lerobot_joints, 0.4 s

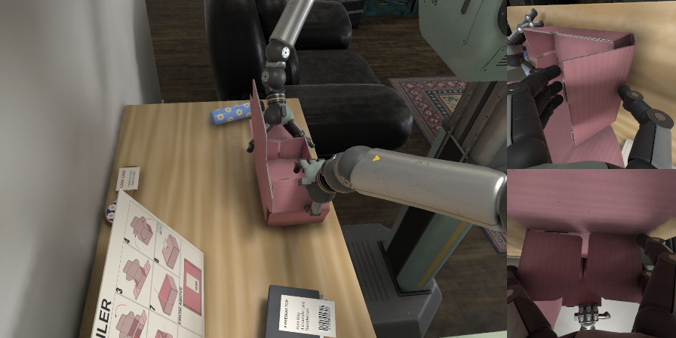R joints 59 49 -112 89 -17 23 -65, 411 -121 41, -5 75 -66, -98 -16 -10, 126, tips 0 -103 125, 23 64 146, 0 102 129, -23 72 146. L joints 74 59 -114 119 -29 -6 46, 396 126 142, 8 -56 -83, 3 83 -56, 77, tips 0 47 145, 23 -49 147, 0 -48 147, -23 -49 147. Torso joints 872. Base. Camera 618 734 852, -10 -69 -72, -99 11 3
{"right_j1.pos": 58.5, "right_j2.pos": 48.6, "right_j3.pos": -112.3, "right_j4.pos": 88.8, "right_j5.pos": -17.1, "right_j6.pos": 22.7, "right_j7.pos": -64.8, "right_grip.pos": 100, "right_thumb_x.pos": 0.0, "right_thumb_y.pos": -102.8, "right_thumb_z.pos": 125.0, "right_index_x.pos": 23.0, "right_index_y.pos": 64.5, "right_index_z.pos": 146.3, "right_middle_x.pos": 0.0, "right_middle_y.pos": 102.5, "right_middle_z.pos": 128.7, "right_ring_x.pos": -23.0, "right_ring_y.pos": 72.2, "right_ring_z.pos": 146.2, "left_j1.pos": 74.4, "left_j2.pos": 59.0, "left_j3.pos": -114.5, "left_j4.pos": 118.8, "left_j5.pos": -28.8, "left_j6.pos": -6.4, "left_j7.pos": 45.8, "left_grip.pos": 61, "left_thumb_x.pos": 0.0, "left_thumb_y.pos": 46.9, "left_thumb_z.pos": 145.1, "left_index_x.pos": 23.0, "left_index_y.pos": -48.6, "left_index_z.pos": 146.8, "left_middle_x.pos": 0.0, "left_middle_y.pos": -47.7, "left_middle_z.pos": 146.6, "left_ring_x.pos": -23.0, "left_ring_y.pos": -48.6, "left_ring_z.pos": 146.7, "t1.pos": 872.1, "forward.pos": 0.0, "left.pos": 0.0, "turn_left.pos": 0.0}

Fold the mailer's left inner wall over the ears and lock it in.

{"right_j1.pos": 57.6, "right_j2.pos": 48.3, "right_j3.pos": -112.4, "right_j4.pos": 88.0, "right_j5.pos": -15.4, "right_j6.pos": 21.8, "right_j7.pos": -66.4, "right_grip.pos": 100, "right_thumb_x.pos": 0.0, "right_thumb_y.pos": -100.6, "right_thumb_z.pos": 127.1, "right_index_x.pos": 23.0, "right_index_y.pos": 59.2, "right_index_z.pos": 147.9, "right_middle_x.pos": 0.0, "right_middle_y.pos": 101.9, "right_middle_z.pos": 128.7, "right_ring_x.pos": -23.0, "right_ring_y.pos": 59.7, "right_ring_z.pos": 150.4, "left_j1.pos": 73.9, "left_j2.pos": 66.0, "left_j3.pos": -117.2, "left_j4.pos": 114.0, "left_j5.pos": -26.9, "left_j6.pos": 1.4, "left_j7.pos": 36.8, "left_grip.pos": 62, "left_thumb_x.pos": 0.0, "left_thumb_y.pos": 48.8, "left_thumb_z.pos": 145.1, "left_index_x.pos": 23.0, "left_index_y.pos": -48.2, "left_index_z.pos": 146.8, "left_middle_x.pos": 0.0, "left_middle_y.pos": -47.2, "left_middle_z.pos": 146.5, "left_ring_x.pos": -23.0, "left_ring_y.pos": -49.1, "left_ring_z.pos": 146.7, "t1.pos": 872.3, "forward.pos": 0.1, "left.pos": 0.1, "turn_left.pos": 0.0}
